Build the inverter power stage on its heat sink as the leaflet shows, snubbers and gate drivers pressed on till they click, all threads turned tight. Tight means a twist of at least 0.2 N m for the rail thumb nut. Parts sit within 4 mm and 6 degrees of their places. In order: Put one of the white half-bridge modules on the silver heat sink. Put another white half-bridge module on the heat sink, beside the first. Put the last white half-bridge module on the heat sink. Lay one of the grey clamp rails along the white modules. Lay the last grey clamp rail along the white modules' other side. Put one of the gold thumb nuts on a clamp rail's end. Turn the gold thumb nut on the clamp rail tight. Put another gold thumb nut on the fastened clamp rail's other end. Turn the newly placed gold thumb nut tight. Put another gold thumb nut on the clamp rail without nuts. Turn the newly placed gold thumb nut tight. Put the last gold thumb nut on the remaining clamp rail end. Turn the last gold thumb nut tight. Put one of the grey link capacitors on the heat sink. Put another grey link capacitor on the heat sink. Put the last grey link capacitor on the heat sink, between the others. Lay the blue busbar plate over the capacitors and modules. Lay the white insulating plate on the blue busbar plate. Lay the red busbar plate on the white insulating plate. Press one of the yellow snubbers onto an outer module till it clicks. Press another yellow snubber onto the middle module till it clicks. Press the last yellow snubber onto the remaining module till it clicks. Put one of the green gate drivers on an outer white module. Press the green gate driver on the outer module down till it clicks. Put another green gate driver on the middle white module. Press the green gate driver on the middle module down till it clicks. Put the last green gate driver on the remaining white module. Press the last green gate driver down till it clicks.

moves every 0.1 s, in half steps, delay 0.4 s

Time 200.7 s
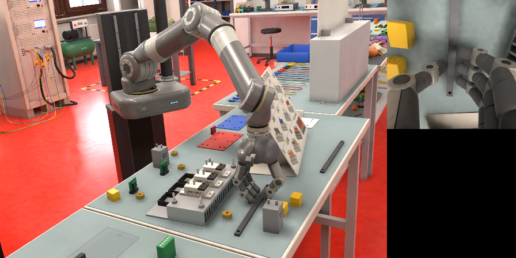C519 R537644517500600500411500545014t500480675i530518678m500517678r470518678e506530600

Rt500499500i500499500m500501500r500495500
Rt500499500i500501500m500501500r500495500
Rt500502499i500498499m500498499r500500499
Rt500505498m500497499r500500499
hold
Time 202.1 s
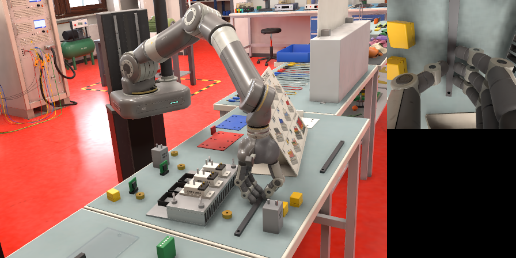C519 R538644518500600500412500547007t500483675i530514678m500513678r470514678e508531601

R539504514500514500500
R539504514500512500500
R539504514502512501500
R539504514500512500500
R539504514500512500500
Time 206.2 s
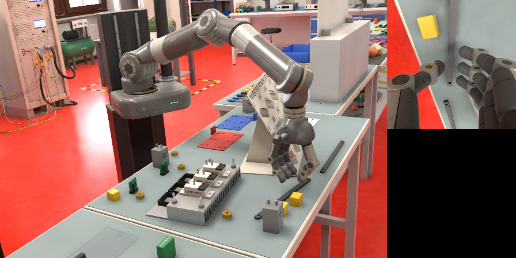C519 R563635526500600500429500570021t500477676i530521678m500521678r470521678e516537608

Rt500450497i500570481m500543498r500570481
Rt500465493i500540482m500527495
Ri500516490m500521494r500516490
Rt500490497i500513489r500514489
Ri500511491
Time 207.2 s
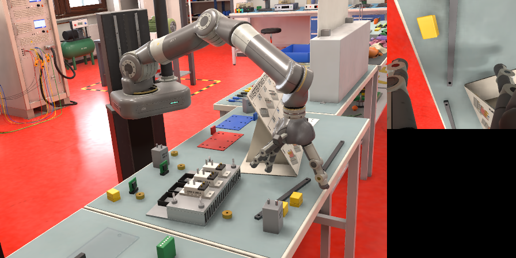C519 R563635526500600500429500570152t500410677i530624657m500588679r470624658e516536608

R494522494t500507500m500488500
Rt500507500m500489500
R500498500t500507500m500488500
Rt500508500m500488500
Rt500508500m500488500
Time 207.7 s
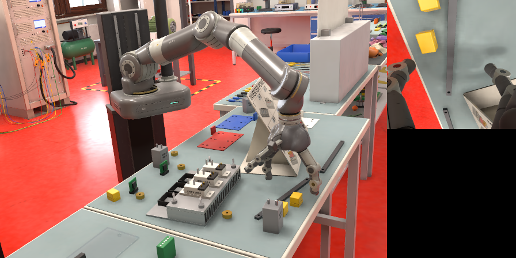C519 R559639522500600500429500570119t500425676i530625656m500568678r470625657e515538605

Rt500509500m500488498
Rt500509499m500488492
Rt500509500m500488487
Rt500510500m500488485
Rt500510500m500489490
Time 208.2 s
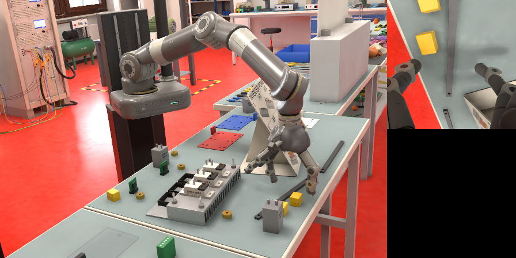C519 R559638522500600500429500570091t500435676i530625656m500549678r470625657e515538605

R500498500t500510498m500490495
Rt500511490m500491498
Rt500512486m500494500
Rt500511485m500495500
Rt500511490
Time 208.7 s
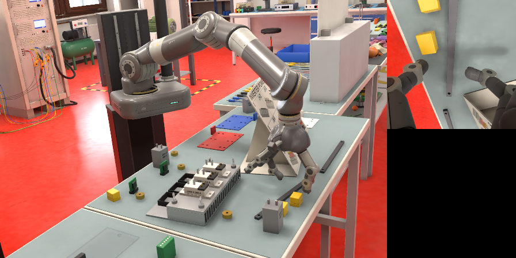C519 R559638522500600500429500570057t500449676i530625656m500530661r470625657e515538605

Rt500508495
Rt500507499
Rt500505500
Rt500506501
Rt500504499i500498502m500496498r500499501
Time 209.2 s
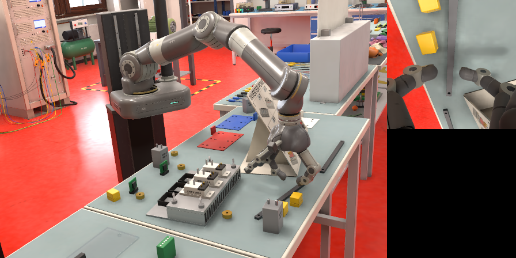C519 R559638522500600500429500570031t500468658i530625656m500522660r470625657e515538605

Rt500501500i500499500m500499500r500500499
Rt500501499i500499501m500497499r500499500
Rt500502501i500501499m500502501r500501499
hold
Rt500501500
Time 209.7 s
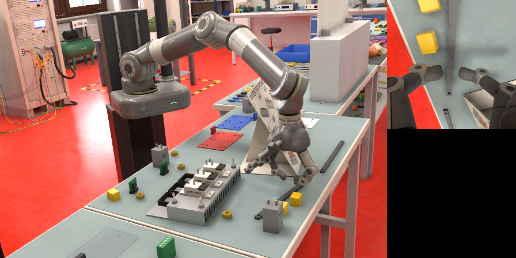C519 R559638522500600500429500570023t500474657i530624658m500520659r470624658e515538605

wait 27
R500508500
R501532498
R503550499
R503554499
R500540500
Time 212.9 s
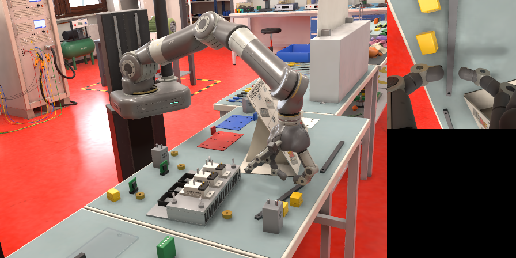C519 R559639522500600500429500570023t500476658i530625657m500522660r470625657e515539605

R498522499
Rt500501501m500499501
Rt500504501m500496501
hold
Rt500504501m500496501
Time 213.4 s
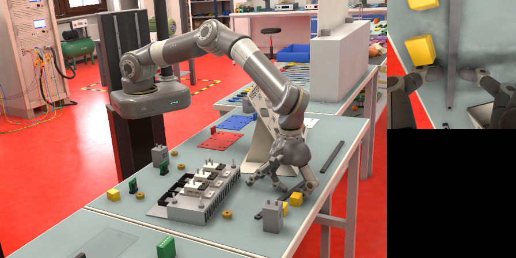C519 R559649522500600500429500570022t500476657i530625657m500522659r470625657e516545603

Rm500496501
Rt500502501
Rt500503501m500502501
hold
Rt500499501m500500501
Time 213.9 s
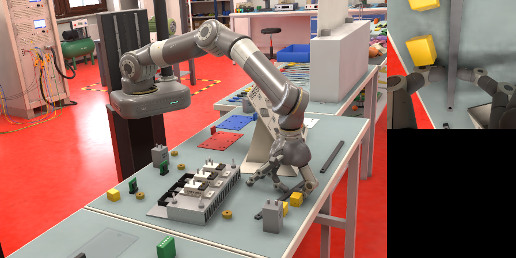C519 R559649521500600500429501570014t500480657i530625657m500517659r470625657e516544603

Rt500506496i500496504m500487494r500496504
Rt500513492i500493506m500476486r500493506
Rt500517489i500493506m500472481r500493506
Rt500517490i500493506m500473482r500493506
Rt500518490i500492506m500472482r500492506
hold
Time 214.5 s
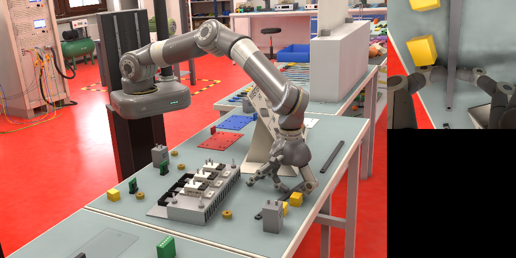C519 R559649521500600500429501570009t500482656i530624657m500515658r470624657e516545603

Ri500492506m500472481r500492506
R500510500
Ri500492506r500492506
R500498500
R499482497
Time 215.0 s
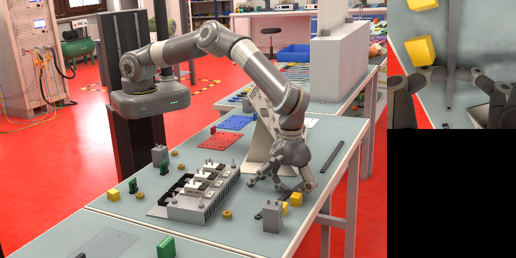C519 R559649522499600501429499570007t500483656i530619662m500514659r470619662e516545602

R496458495i500492506r500492506
R487436494497498498500i500492505m500471479r500492505
R471420493498496499500i500492505r500492505
R457416493500494500500i500493504r500492505
R443420491499492502500i500493504r500493504
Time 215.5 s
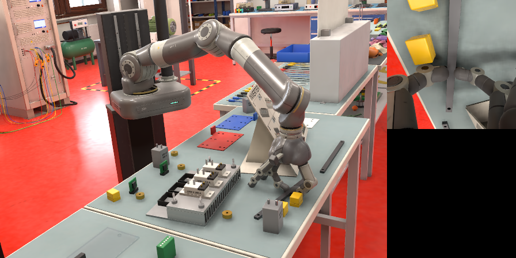C519 R559645521499600501429499570007t500484657i530612667m500514659r470612667e515542603

R432428493499492502500
R423436496499492502500i500496502
R418442500501490503500i500497501r500498501
R413452507499488504500
R412460513498488503500i500497501r500498501
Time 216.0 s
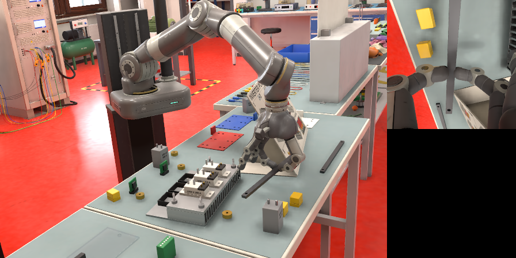C519 R546624519500600499424500565007t500484657i530601674m500514659r470600674e509525607

R411468522499488502500
R408478530501486503500
R409492535499486504500
R413502540499488504500
R421518546501488503500
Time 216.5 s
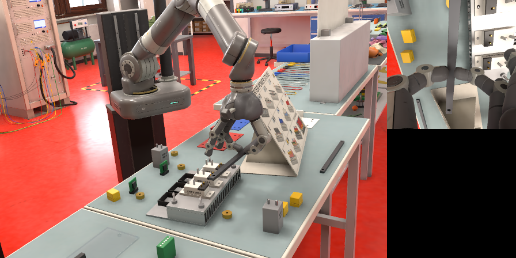C519 R521611522499600498418501557007t500484657i530596676m500514659r470598675e498508613

R429536549499490502500
R446552541499492502500
R466558530501494503500
R482554517
R493544507499500502500
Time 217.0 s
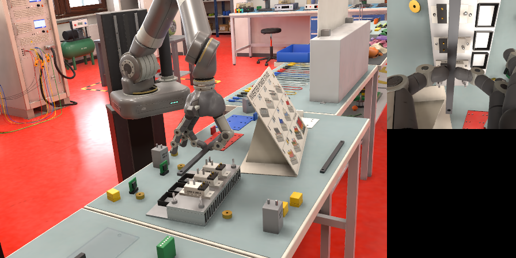C519 R498615534498600497411500546007t500484657i530596676m500514659r470598675e487496620

R498524503
R500506500
hold
hold
R500502500496498502500
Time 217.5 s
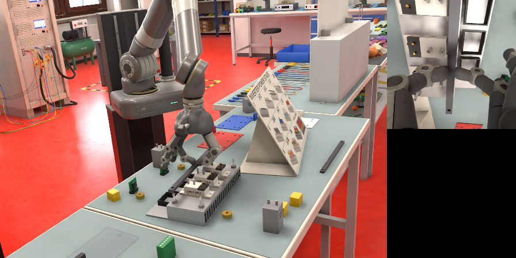C519 R493628538497600496410499544007t500484657i530596676m500514659r470598675e488497618

R500504500493498503500
R500502500
R500500500497500501500
hold
hold
hold
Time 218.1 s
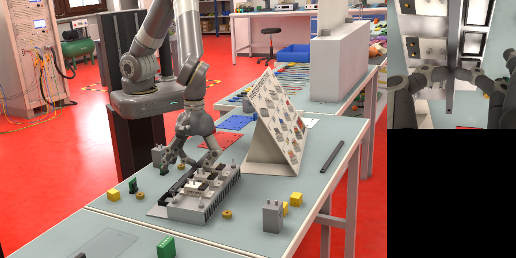C519 R493629538496600494410499543007t500484657i530596676m500514659r470598675e489497619

hold
R502500501
R502504501
R500508500
R498508499
R499508502
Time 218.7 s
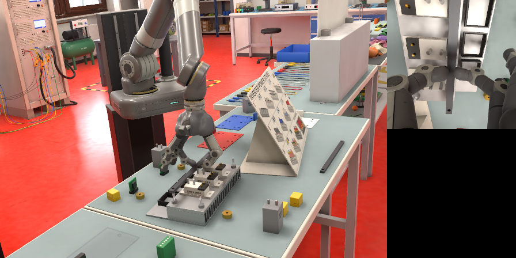C519 R493629538496600493410499543007t500484657i530596676m500514659r470598675e489497619

R500508500
R502508501
R500508500
R499508502
R499508502
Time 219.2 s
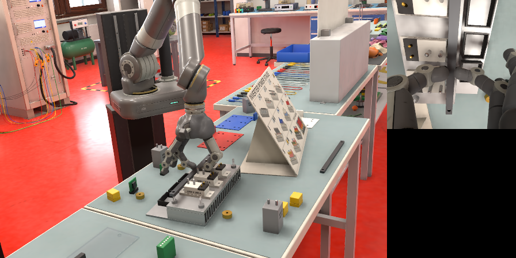C519 R493632538496600493410499543007t500484657i530596676m500514659r470598675e490499618

R500508500
R502508501
R502508501
hold
hold
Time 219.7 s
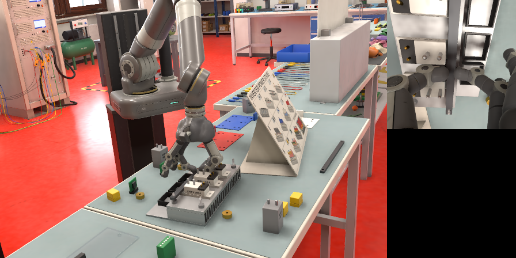C519 R493634538496600493410499543007t500484657i530596676m500514659r470598675e491500617

R499502502t500513492i500499500m500477484r500499500
Rt500505498m500491496
Rt500499500i500501500m500501500r500501500
Rt500498500i500501500m500502500r500501500
Rt500496500m500503500
Rt500496500m500504500
R500502500t500495500i500514492m500505500r500513492
Rt500495501i500517490r500519488
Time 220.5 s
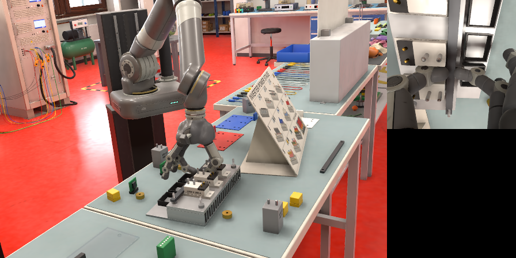C519 R493635538496600493410499543009t500482657i530596676m500515660r470598675e491500616

Ri500516490r500519487
Ri500514490r500513490
Ri500511492r500509493
R500498500i500509493
R500492500r500503497
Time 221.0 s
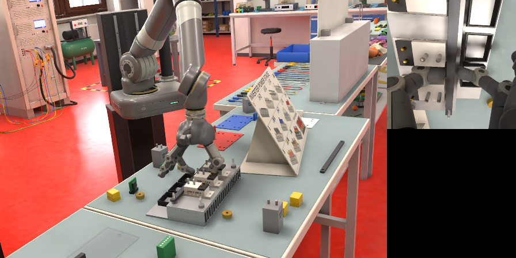C519 R493636538496600493410499543021t500476657i530611667m500520660r470615665e491500616

R503470499500498500500t500500501
R512446496500492500500t500498500m500502500
R549444487501468498500t500499500i500501499r500501499
R590454476503440499500
R615468476502424501500
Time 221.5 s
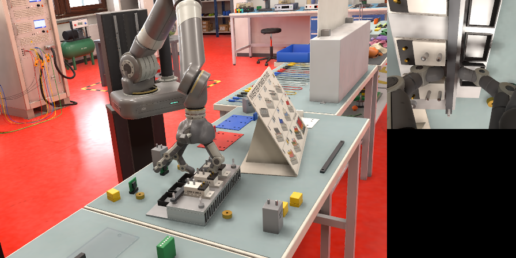C519 R493634538495600493410499543022t500475658i530623658m500521660r470623658e491500617

R625476483503416499500
R623482493503412499500
R623488500503412499500
R620492511503412499500
R616496518503412499500
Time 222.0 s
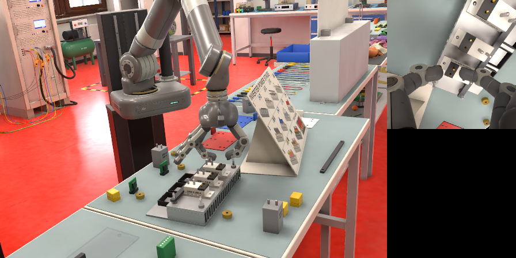C519 R518621533500600493401499486025t500474658i530624657m500523660r470624657e491500617

R613498525503414499500
R613500533502414501500
R611504539500412500500
R609508546500412500500
R605512556502412501500
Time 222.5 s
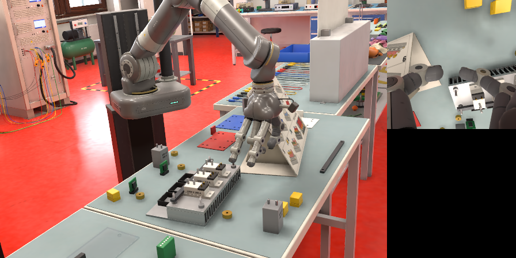C519 R551619537503600498446499416025t500474658i530624657m500523660r470624657e497508611

R605518563502414501500
R600524570500414500500
R595530578499416502500
R583542580499422502500
R574556576498432499500
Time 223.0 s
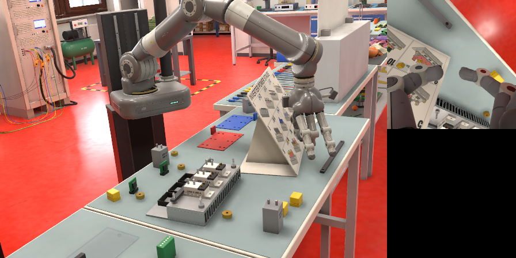C519 R582621551501600501529500404025t500474658i530624657m500523660r470625657e508521610

R548560554498454499500
R523552530500476500500
R508530513501490498500
hold
hold
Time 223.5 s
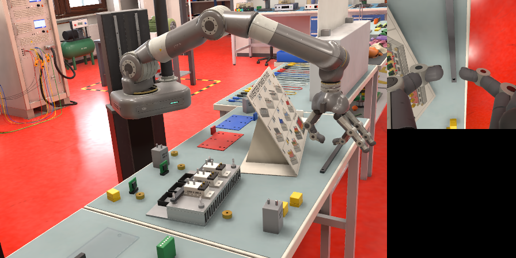C519 R603634571499600500582501443025t500474658i530624657m500523660r470624657e520535614

hold
R499526497t500502500
R499550497498502499500t500501500
R498556499t500501500
R500544500
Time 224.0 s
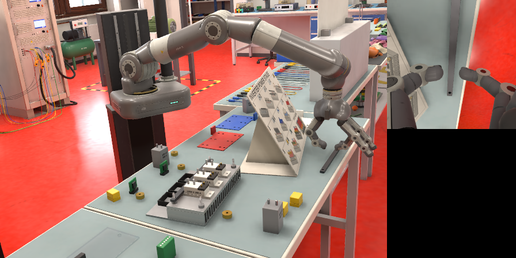C519 R604638573500600500585500447025t500474658i530624657m500523660r470624657e521537614

R500526500
Rm500500501
Rt500504501m500496501
hold
Rm500496501
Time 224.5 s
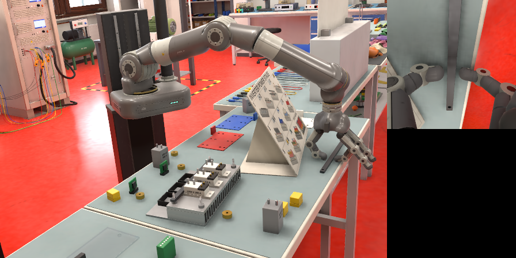C519 R604649572500600500584499446023t500476657i530624657m500522659r470625657e522543613

Rt500503501m500496501
Rm500496501
Rt500502501m500496501
Rt500503501m500496501
Rt500503501m500501501
